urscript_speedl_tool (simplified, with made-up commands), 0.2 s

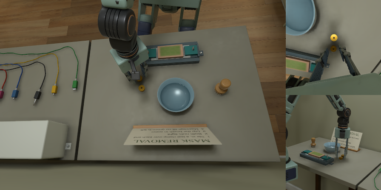R -96 559 271, 0 100 1, -86 1 -51, 41. Base. Camera 594, -13 94 32, 99 14 0

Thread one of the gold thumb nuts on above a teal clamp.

speedl(in_tool([0.000, 0.003, 0.034, 0.00, 0.00, 0.00]), a=5)
rq_move(179)
set_base([0.000, 0.000, 0.00])
